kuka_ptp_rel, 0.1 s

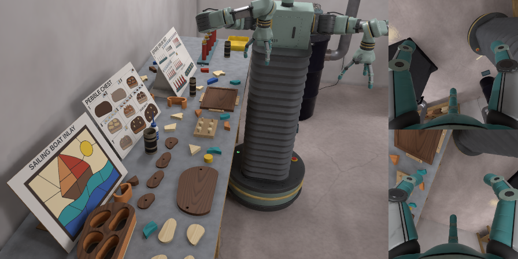R joints 101 29 -70 122 -117 133 139, 365 -100 296, 0 0 -100, 2 100 0, 124, tips 0 -70 147, 61 35 147, -61 35 147. L joints 111 75 -96 126 -119 121 -80, 357 366 223, 0 0 -100, 0 -100 0, 142, tips 0 82 147, 71 -41 147, -71 -41 147. Torso joints 430. Base. Camera 2058 -61 981, -81 -18 -55, -21 98 0

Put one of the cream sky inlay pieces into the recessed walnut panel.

R: PTP_REL {A1 -0.44, A2 3.72, A3 1.96, A4 3.51, A5 1.15, A6 1.13, A7 1.41}
R: GRIP(107.6)
R: SET_thumb({thumb_x 0.0, thumb_y 1.8, thumb_z 0.3})
R: SET_index({index_x -3.9, index_y -2.4, index_z 0.3})
R: SET_middle({middle_x 3.9, middle_y -2.4, middle_z 0.3})
L: PTP_REL {A1 -0.05, A2 0.00, A3 -0.01, A4 -0.01, A5 -0.01, A6 -0.05, A7 0.01}
